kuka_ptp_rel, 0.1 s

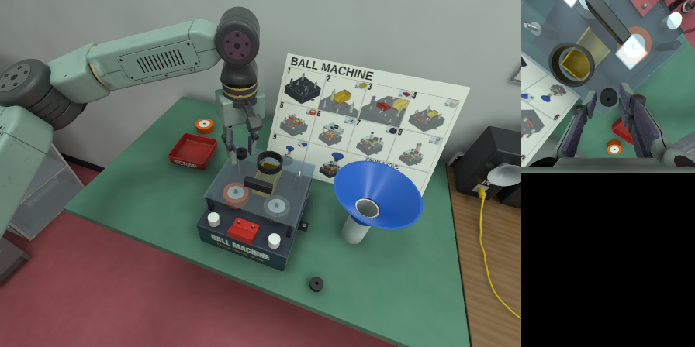R joints 5 106 76 86 74 104 67, 570 -412 144, 0 0 -100, -32 95 0, 36. Torso joints 544. Base. Camera 131 -409 556, 66 -7 -75, -8 -100 3

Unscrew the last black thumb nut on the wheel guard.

PTP_REL {A1 0.24, A2 -0.75, A3 -0.77, A4 -0.15, A5 0.75, A6 0.80, A7 12.62}
